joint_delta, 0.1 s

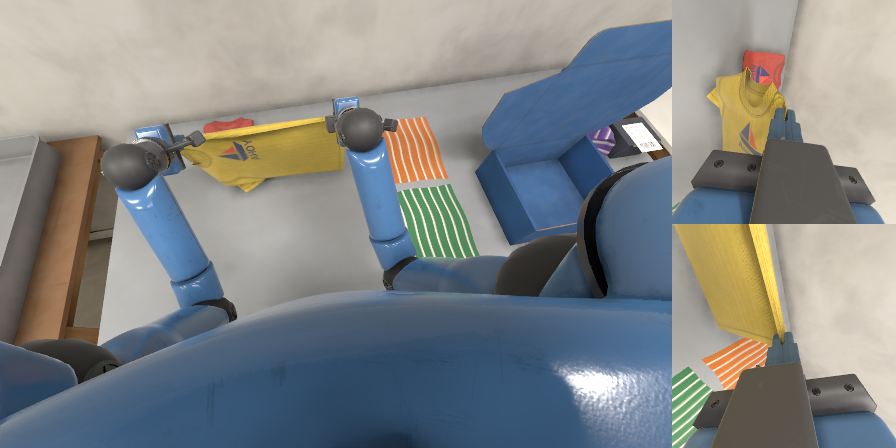R joints -15 12 127 -12 -88 -80, 590 -125 1083, 78 0 -62, 62 0 78, 4. L joints 8 11 128 7 -88 85, 591 266 1083, 78 0 -62, 62 0 78, 4. Torso joints 692. Base. Camera 88 -12 1594, 39 -8 -92, -20 -98 0

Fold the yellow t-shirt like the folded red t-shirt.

R498466517500504504501 L498467517498500502501 B500500500
